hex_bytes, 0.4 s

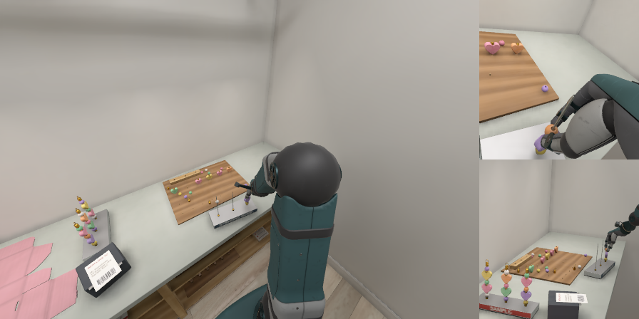R 42 612 565, -32 94 12, 35 0 94, 5, tips 15 32 125, 15 61 126, 7 44 68. Base. Camera 717, 0 57 82, 100 0 0

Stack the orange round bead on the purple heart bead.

800800800800800800D477FD7658027FE89B803802802823800800800
